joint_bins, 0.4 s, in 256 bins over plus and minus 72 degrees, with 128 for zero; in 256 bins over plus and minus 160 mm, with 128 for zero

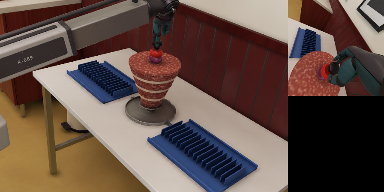R joints 28 102 262 31 -83 -60, 778 -269 351, 1 -2 -100, 84 55 0, 47, tips 15 16 122, 24 78 123, 6 78 123, -9 31 78, -18 32 70. Torso joints 632. Base. Camera -418 -869 886, 76 40 -52, 51 -86 7

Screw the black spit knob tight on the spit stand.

128 128 127 128 128 128 105 128 132 128 128 121 128 128 124 128 128 128 128 128 128 128 128 128 128 128
